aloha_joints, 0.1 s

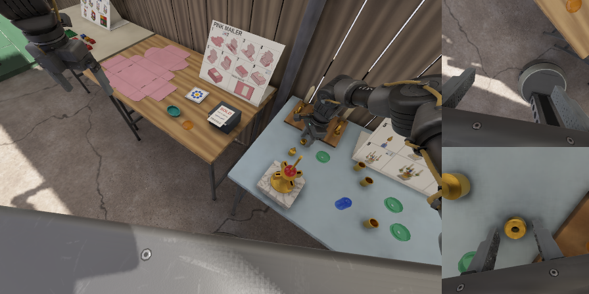R joints 84 20 -128 52 -54 18 -150, 632 -317 25, -1 0 -100, 98 18 -1, 48. L joints -37 134 36 108 -70 29 140, 474 421 364, 0 0 -100, 0 -100 0, 110. Torso joints 765. Base. Camera 120 8 687, 54 7 -84, 12 -99 0
[-0.640, 2.334, 0.633, 1.881, -1.219, 0.507, 2.441, 1.00, 1.457, 0.346, -2.227, 0.915, -0.935, 0.312, -2.612, 0.43, 0.765, 0.000, 0.000, 0.000]

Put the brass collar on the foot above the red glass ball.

[-0.639, 2.334, 0.633, 1.882, -1.219, 0.507, 2.441, 1.00, 1.435, 0.342, -2.229, 0.897, -0.913, 0.305, -2.614, 0.07, 0.765, 0.000, 0.000, 0.000]
